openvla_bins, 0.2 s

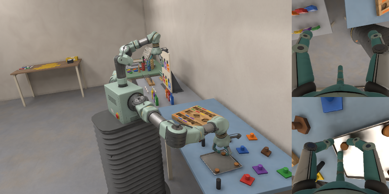R 458 317 1240, 32 74 60, -54 66 -53, 38, tips 0 -27 147, 23 13 146, -23 13 147. L 104 -294 1879, 11 92 37, 49 27 -83, 142, tips 0 82 147, 71 -41 147, -71 -41 147. Base. Camera 1648, -11 -92 -37

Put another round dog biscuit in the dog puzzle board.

129 130 129 128 128 128 68 128 128 128 128 128 128 128 128 128 128 128 128 128 128 128 255 128 128 128 128 128 128 128 128 128 128 128 128
